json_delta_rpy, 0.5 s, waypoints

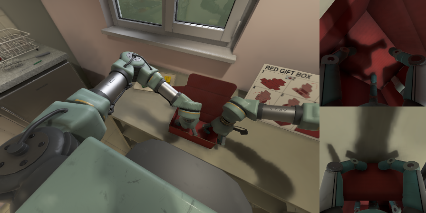R 453 -102 20, 0 0 -100, -89 46 0, 34, tips 0 -23 132, 21 10 132, -25 15 132. L 446 38 27, 31 -7 -95, 93 -19 32, 91, tips 0 50 146, 45 -26 146, -53 -27 147. Base. Head 27 52. Camera 89 35 597, 55 29 -78, 46 -89 0

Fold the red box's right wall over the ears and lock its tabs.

{"right": {"position": {"x": 0.7, "y": -2.4, "z": -1.5}, "rotation": {"roll": 0.2, "pitch": 0.5, "yaw": 0.0}, "grip": 0.00, "thumb": {"thumb_x": 0.0, "thumb_y": 13.5, "thumb_z": -5.3}, "index": {"index_x": -16.6, "index_y": -7.6, "index_z": -6.9}, "middle": {"middle_x": 13.9, "middle_y": -8.8, "middle_z": -7.3}}, "left": {"position": {"x": -0.3, "y": 1.8, "z": -16.4}, "rotation": {"roll": 0.5, "pitch": -0.6, "yaw": 0.6}, "grip": 0.54, "thumb": {"thumb_x": 0.0, "thumb_y": 0.6, "thumb_z": 0.2}, "index": {"index_x": -0.5, "index_y": -7.2, "index_z": 2.0}, "middle": {"middle_x": 14.1, "middle_y": -3.8, "middle_z": -0.2}}, "base": {"forward": -0.1, "left": -0.5, "turn_left": 0.0}}
